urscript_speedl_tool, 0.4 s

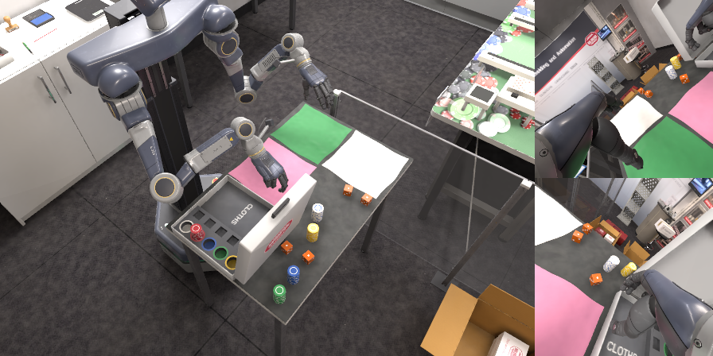R -1 1150 846, -1 100 0, 77 1 -64, 59, tips 15 10 124, 24 84 126, 7 84 125, -10 40 66, -21 39 59. L 163 1082 1177, 19 94 -28, -53 34 78, 96, tips 15 12 123, 21 -106 124, 4 -106 125, -13 -107 122, -28 -104 102. Base. Camera 1284, -2 80 60, 100 2 0

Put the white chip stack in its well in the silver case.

speedl(in_tool([0.105, 0.144, 0.007, -0.01, -0.01, 0.23]), a=5) # right
rq_move(98) # right
set_thumb([0.000, 0.000, 0.000]) # right
set_index([0.000, 0.000, 0.000]) # right
set_middle([0.000, 0.000, 0.000]) # right
set_ring([0.000, 0.000, 0.000]) # right
set_little([0.000, 0.000, 0.000]) # right
speedl(in_tool([-0.001, 0.000, 0.000, 0.00, 0.00, 0.00]), a=5) # left
rq_move(0) # left
set_thumb([0.000, 0.000, 0.000]) # left
set_index([0.000, 0.000, 0.000]) # left
set_middle([0.000, 0.000, 0.000]) # left
set_ring([0.000, 0.000, 0.000]) # left
set_little([0.000, 0.000, 0.000]) # left
set_base([0.000, 0.000, 0.000])
